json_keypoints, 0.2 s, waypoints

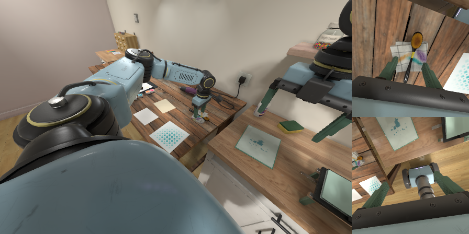R 415 76 288, 0 0 -100, 0 -100 0, 110. L 482 413 40, 0 2 -100, -99 -15 0, 58. Camera 69 68 492, 42 60 -68, 82 -58 0
{"right": {"points": [414.6, 76.2, 407.7, 414.6, 141.3, 287.7, 414.6, 11.3, 287.6]}, "left": {"points": [482.3, 410.1, 160.4, 443.5, 406.9, 40.4, 520.8, 418.8, 40.6]}}

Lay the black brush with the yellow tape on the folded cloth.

{"right": {"points": [414.6, 76.1, 407.7, 414.5, 141.2, 287.8, 414.6, 11.2, 287.7]}, "left": {"points": [481.6, 410.0, 182.3, 442.8, 406.7, 62.2, 520.1, 418.7, 62.4]}}
